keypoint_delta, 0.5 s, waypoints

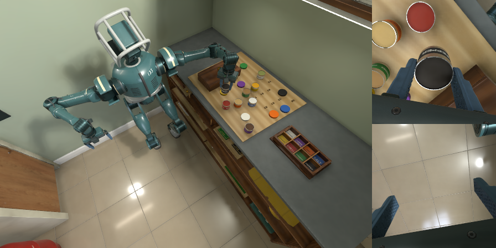R -624 914 443, -1 100 0, 86 1 51, 110. L 175 808 744, -1 100 -1, -88 0 48, 50. Base. Camera 947, -8 86 51, 100 10 0

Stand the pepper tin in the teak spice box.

R500500500 L644515441509501480496500518 B500500500
